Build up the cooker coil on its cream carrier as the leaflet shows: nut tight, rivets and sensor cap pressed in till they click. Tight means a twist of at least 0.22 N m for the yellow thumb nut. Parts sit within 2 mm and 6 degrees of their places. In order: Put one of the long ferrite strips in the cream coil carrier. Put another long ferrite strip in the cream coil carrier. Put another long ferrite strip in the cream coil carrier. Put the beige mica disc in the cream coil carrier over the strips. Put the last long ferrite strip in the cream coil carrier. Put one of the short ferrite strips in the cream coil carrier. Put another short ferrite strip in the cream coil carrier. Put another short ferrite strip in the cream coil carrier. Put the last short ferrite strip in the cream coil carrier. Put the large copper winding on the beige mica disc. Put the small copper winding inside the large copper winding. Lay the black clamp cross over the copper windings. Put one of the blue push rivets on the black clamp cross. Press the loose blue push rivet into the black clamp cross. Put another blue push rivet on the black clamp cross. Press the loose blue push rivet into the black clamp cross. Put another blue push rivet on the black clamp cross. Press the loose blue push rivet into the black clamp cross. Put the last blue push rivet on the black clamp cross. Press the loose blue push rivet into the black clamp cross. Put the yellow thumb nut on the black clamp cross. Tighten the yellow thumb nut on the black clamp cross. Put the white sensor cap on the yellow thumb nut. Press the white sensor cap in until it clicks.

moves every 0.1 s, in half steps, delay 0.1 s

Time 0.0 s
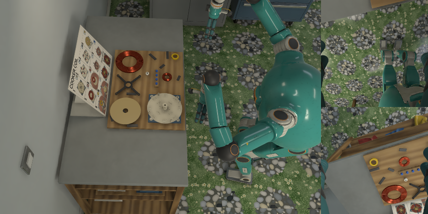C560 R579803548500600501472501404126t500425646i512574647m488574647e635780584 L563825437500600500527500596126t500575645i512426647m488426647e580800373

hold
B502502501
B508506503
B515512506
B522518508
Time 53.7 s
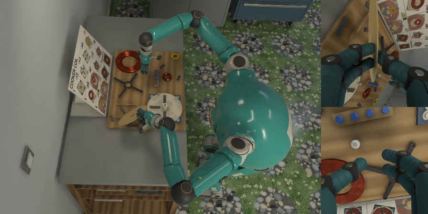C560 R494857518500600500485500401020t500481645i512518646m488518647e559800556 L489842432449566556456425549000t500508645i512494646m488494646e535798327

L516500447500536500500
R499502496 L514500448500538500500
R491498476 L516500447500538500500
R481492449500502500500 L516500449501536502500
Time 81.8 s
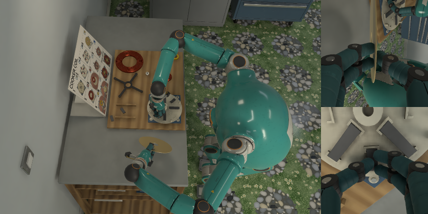C560 R510877459500600500570500428000t500491644i512507645m488507645e536808528 L503845391530564571525423559000t500507645i512493646m488494646e550803313

Rt500495501i500505501m500505501
Rt500498501
hold
hold
R500488500t500497500i500504500m500504500
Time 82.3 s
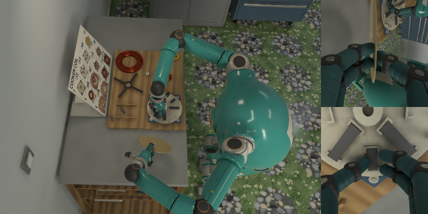C560 R510877459500600500570500428013t500484646i512514646m488514646e536808528 L503845391530564571525423559000t500507645i512493646m488494646e550803313

R498476501500504500500
R482472503500524500500
R464474504502548499500
R444482508502560499500
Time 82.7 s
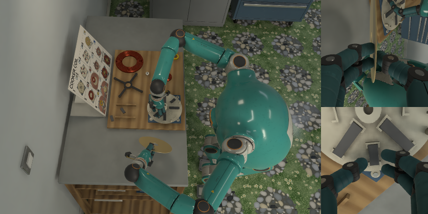C560 R508873459500600500564500423019t500482646i512517646m488517646e536806528 L503845391530564571525423559000t500507645i512493646m488494646e550803313

R430490510500564500500
R422496510500564500500e490498474
R416498512500566500500e488498466
R416500512500566500500
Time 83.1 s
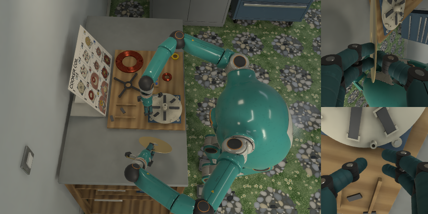C560 R494870461501600500521500402020t500481646i512518646m488518646e535806524 L503845391530564571525423559000t500507645i512493646m488494646e550803313

R416502512501564502500
R418504512502564501500
R420506513501566502500
R430510510501566502500
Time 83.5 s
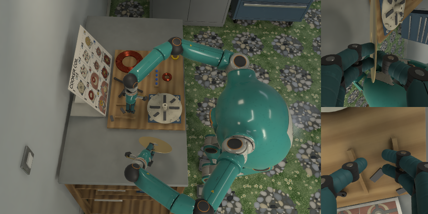C560 R476870464501600500471500404020t500481646i512518646m488518646e531808514 L503845391530564570525423559000t500507645i512493646m488494646e550803313

R444514508501564502500
R466520504501564502500e493512462
R486526502501560502500e496508485
R496516501500536500500
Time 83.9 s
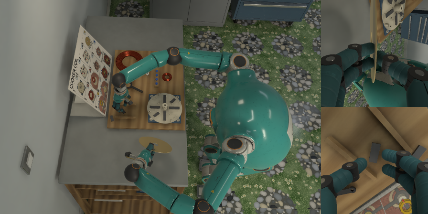C560 R464874466501600499428500430020t500481646i512518646m488518646e529812502 L503845391530564570525423559000t500507645i512493646m488494646e550803313

R498506501500512500500
R500500500
hold
hold
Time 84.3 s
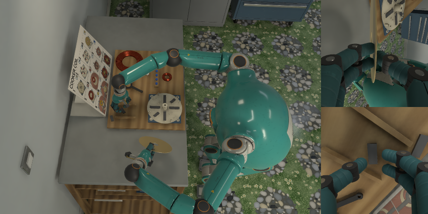C560 R463876466500600499418500443020t500481646i512518646m488518646e529813502 L503845391530564571525423559000t500507645i512493646m488494646e550803313

R504508499
R506516498501500502500
R504524499
R502524499
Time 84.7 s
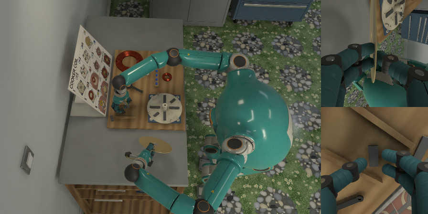C560 R464877466500600500418500443020t500481646i512518646m488518646e529813503 L503845391530564571525423559000t500507645i512493646m488494646e550803313

R502516499
hold
hold
Rt500505500i500495500m500496500
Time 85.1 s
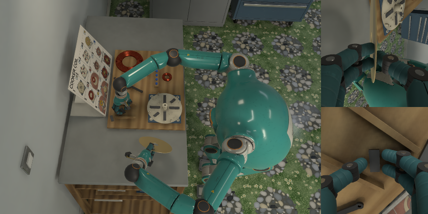C560 R464880466499600500418499443019t500482645i512518646m488518646e529815503 L503845391530564571525423559000t500507645i512493646m488494646e550803313

hold
Rm500496500
Rt500506500i500495500m500496500
R498502499500500500500t500506499i500495500m500496500
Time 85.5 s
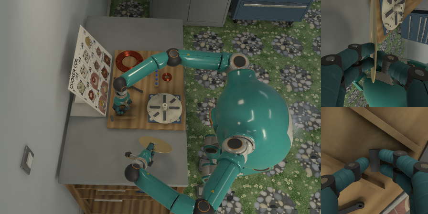C560 R464880466500600500418500443013t500484646i512513646m488514646e529815503 L503845391530564571525423559000t500507645i512493646m488494646e550803313

Rt500506499i500495500m500496500
Rt500502499i500498500m500495500
Rt500503499m500499500
Rt500507497i500497498m500498498
Rt500508497i500496498m500498498
Rm500497498
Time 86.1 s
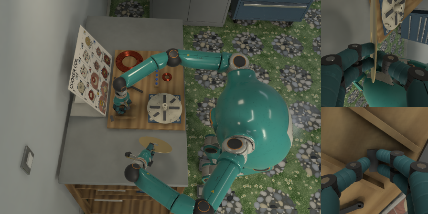C560 R464880466500600500418500443008t500486646i512510647m488511647e529815503 L503845391530564571525423559000t500507645i512493646m488494646e550803313

Ri500496499m500497499
hold
hold
hold
R500502500t500503499i500497499m500498500
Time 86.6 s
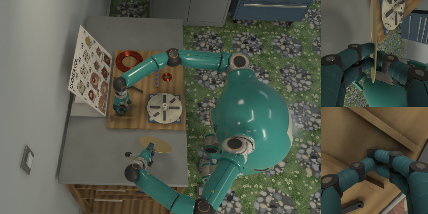C560 R464880466500600500418500443000t500491644i512508646m488509645e529815503 L503845391530564571525423559000t500507645i512493646m488494646e550803313

R500500500t500504499
Ri500496498m500497499
R498500501t500505498i500496498
R498498501
R500490500
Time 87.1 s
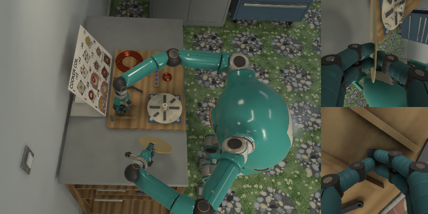C560 R464880466500600500418500443000t500492644i512507646m488508645e529815503 L503845391530564571525423559000t500507645i512493646m488494646e550803313

R500482500
R500476500
R504472499
R520460498
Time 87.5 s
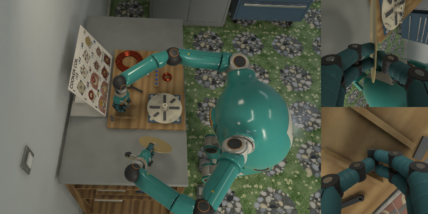C560 R464875466500600500418500443000t500492644i512508646m488508645e529812504 L503845391530564571525423559000t500507645i512493646m488494646e550803313

R541452496499498498500
R567460495499496498500e515456558
R591474492499496498500
R605484490499496498500
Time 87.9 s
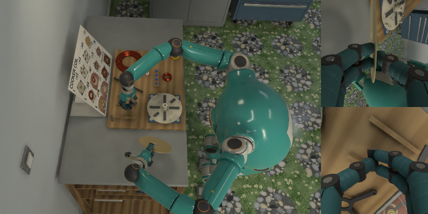C560 R475867465500600500419500441000t500492644i512508646m488508645e531806512 L503845391530564571525423559000t500507645i512493646m488494646e550803313

R613492488499496498500
R618498489499496498500e523478552
R618500489499496498500e523476543
R618502489499496498500
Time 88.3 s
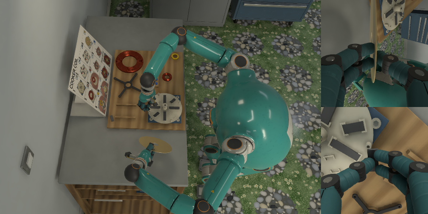C560 R500866462499600500421499439000t500492644i512508646m488508645e537800526 L503845391530564571525423559000t500507645i512493646m488494646e550803312

R616506489499496496500
R612514490501494496500
R599522490e504496507
R571534492499496498500
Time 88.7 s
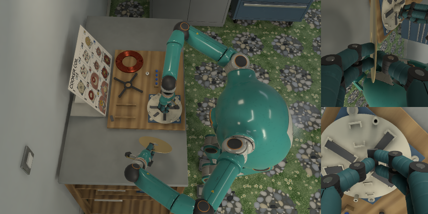C560 R525868459499600500423500436000t500492644i512508646m488508645e540797532 L503845391530564571525423559000t500507645i512493646m488494646e550803313

R536542496499496498500
R514532498499496498500
R504514499
hold
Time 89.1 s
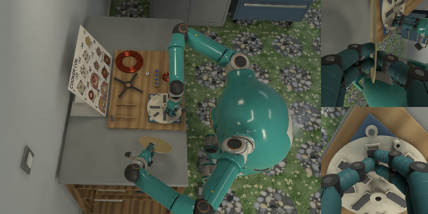C560 R532875458500600500425500434000t500492644i512508646m488508645e539800532 L503845391530564571525423559000t500507645i512493646m488494646e550803313

hold
hold
R498502501500498500500
R498506499500494500500
R498506499500494500500
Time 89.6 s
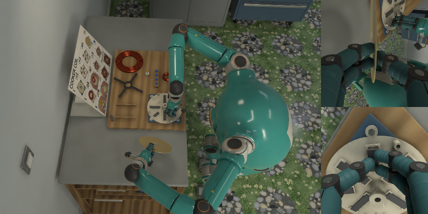C560 R532875458500600500426500433000t500492644i512508646m488508645e539800532 L503845391530564571525423559000t500507645i512493646m488494646e550803313

R500506500
R500506500
R500508500
R500506500
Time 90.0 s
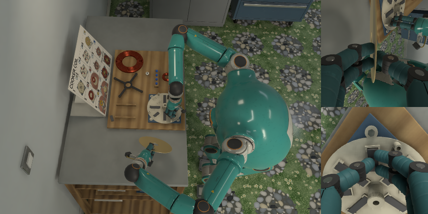C560 R531877458500600500427500431000t500492644i512508646m488508645e539801531 L503845391530564571525423559000t500507645i512493646m488494646e550803313

hold
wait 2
Rt500501499i500499499m500501500
Rt500496501i500504501m500504501
Rt500493501i500507501m500506501
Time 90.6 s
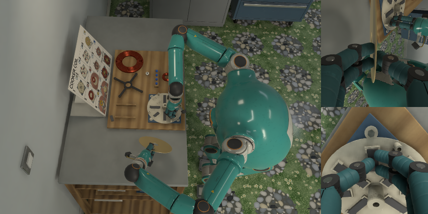C560 R531877458500600500427500431000t500492644i512508645m488508645e539802531 L503845391530564571525423559000t500507645i512493646m488494646e550803313

hold
Rm500504501
hold
hold
R500492500
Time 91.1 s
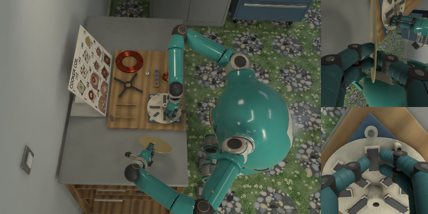C560 R531877458500600500427500431012t500485645i512514647m488514646e539802531 L503845391530564571525423559000t500507645i512493646m488494646e550803313

R500482500
R500470500
R500460500
R500456500
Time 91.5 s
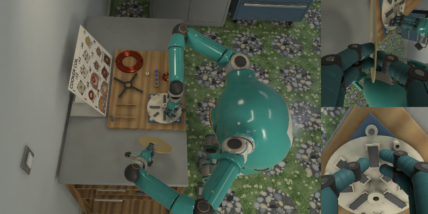C560 R532874458500600500427500431012t500485645i512515647m488514646e539800532 L503845391530564571525423559000t500507645i512493646m488494646e550803313

R500460500
R500476500
hold
hold
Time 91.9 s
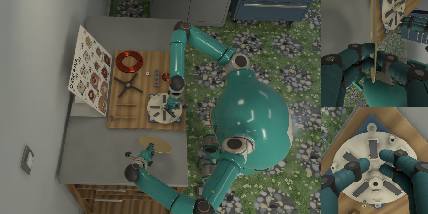C560 R532865458500600500427500431012t500485645i512515647m488514647e541796532 L503845391530564571525423559000t500507645i512493646m488494646e550803313

B500500501
B500499509
B500497524
B501495541
R500500500 B501494554
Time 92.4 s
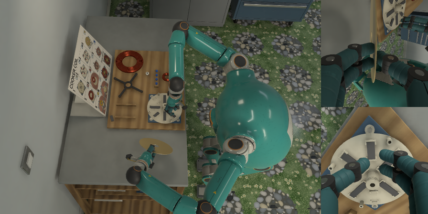C560 R531866456500600500430500429012t500485645i512515647m488514647e538796530 L505845388528564572523423560000t500507645i512493646m488494646e554803311

B502493562
B502493565
B501493563
B501494555
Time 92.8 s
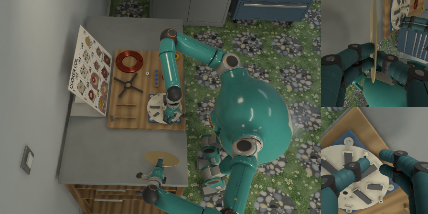C560 R528866442500600500444500417012t500485645i512515647m488514647e521796516 L515845370514564575512423563000t500507645i512493646m488494646e578803303

B501495543
B501497528
hold
hold
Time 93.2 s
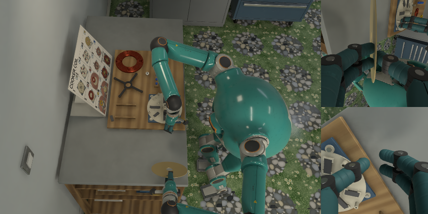C560 R528866431500600500456500410012t500485645i512515647m488514647e511796503 L525845358504564577503423564000t500507645i512493646m488494646e596803301

hold
hold
hold
R475502507500508500500t500496500i500504500m500504500
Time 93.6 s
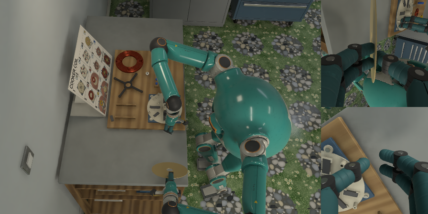C560 R528866431500600500456500410012t500485645i512515647m488514647e511796503 L525845358504564577503423564000t500507645i512493646m488494646e596803300

R446502516500514500500
R420502526500518500500i500503500
R403504531500518500500
R392504536500516500500
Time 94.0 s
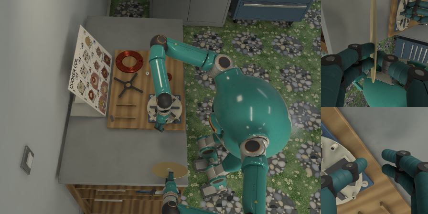C560 R514866435501600500446500416019t500481645i512518647m488518647e511797509 L525845358504564577503423564000t500507645i512493646m488494646e596803301

R386504538501516502500e505506526
R383504536501518502500e503506516
R383502534501518502500e498508507
R382504537501518502500
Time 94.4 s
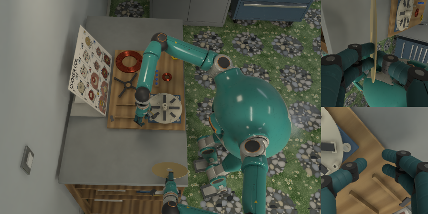C560 R489867444501600500436500424020t500481645i512518647m488518647e512800515 L525845358504564577503423564000t500507645i512493646m488494646e596803301

R383504536501516502500
R383506536501516504500
R385506536501518504500
R391510534501518502500e488518453
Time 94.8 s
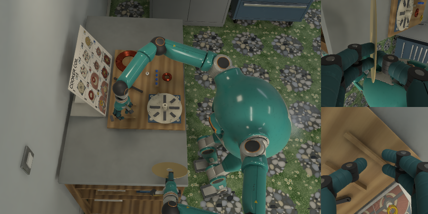C560 R464868452501600500426500433020t500481645i512518647m488518647e511804512 L525845358504564577503423564000t500507645i512493646m488494646e596803301

R400516529501516502500
R430526518501516504500
R463534509501516504500
R486524502501510502500
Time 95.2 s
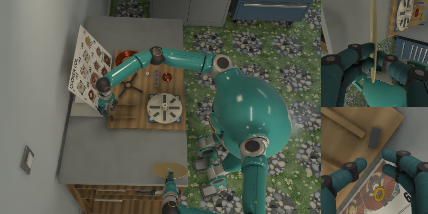C560 R446872458501600500418501443020t500481645i512518647m488518647e508809501 L525845358504564577503423564000t500507645i512493646m488494646e596803301

R498508499
hold
hold
R510500512
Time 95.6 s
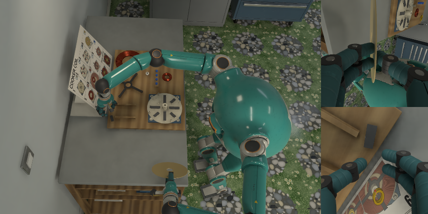C560 R445874459500600500416500445020t500481645i512518647m488518647e508811499 L525845358504564577503423564000t500507645i512493646m488494646e596803301

R521500523
R527500528
R524500524
R515510514
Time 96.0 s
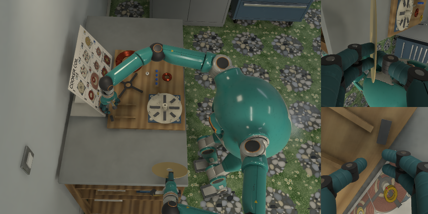C560 R449874463500600500416500445020t500481645i512518647m488518647e509810507 L525845358504564577503423564000t500507645i512493646m488494646e596803301

R506520505
R500524500
R500522500
R500514500
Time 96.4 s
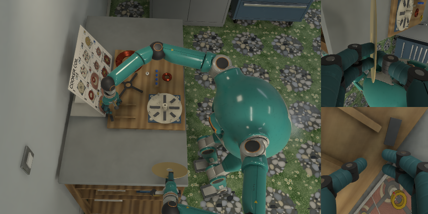C560 R450878464500600500416500445020t500481645i512518647m488518647e509811510 L525845358504564577503423564000t500507645i512493646m488494646e596803301

hold
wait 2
R500502500
R500506500
R500510500
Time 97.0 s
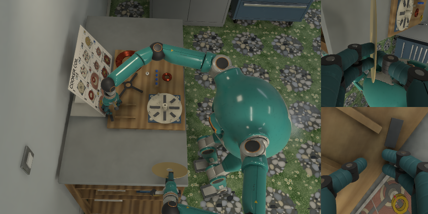C560 R450880464500600500416500445020t500481645i512518647m488518647e509812510 L525845358504564577503423564000t500507645i512493646m488494646e596803301

R500508500
R500500500
hold
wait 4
R502500493
